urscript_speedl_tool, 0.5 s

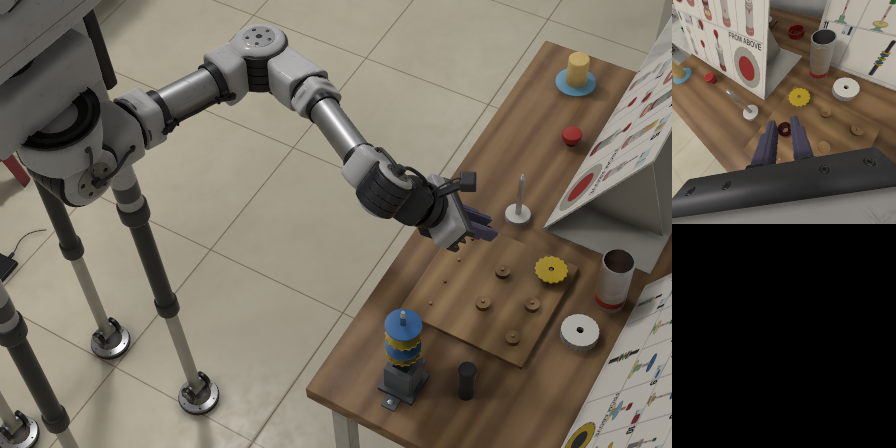R 160 1394 1061, 71 68 19, 26 0 -96, 19. Camera 1528, -4 79 61, 100 5 0

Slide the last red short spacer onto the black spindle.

speedl(in_tool([-0.047, 0.104, -0.217, -0.34, 0.00, 0.33]), a=5)
rq_move(230)
